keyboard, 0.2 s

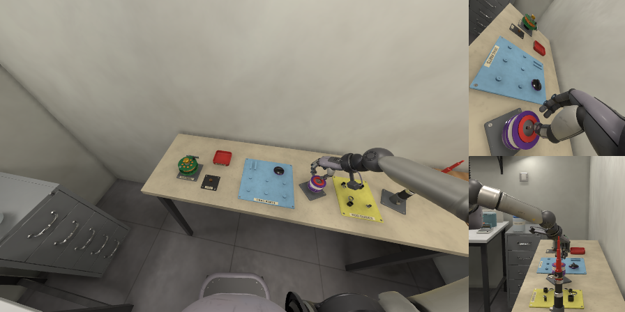R 333 518 351, 0 100 1, -66 -1 75, 18, tips 12 25 104, 20 56 105, 5 56 105, -8 34 55. Base. Camera 621, 0 75 66, 100 0 0

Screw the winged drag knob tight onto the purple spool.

> a21 f1 w15 e7 x18 thumb 1 6 -3 index 0 -4 -1 middle 0 -3 -2 ring 0 0 -1
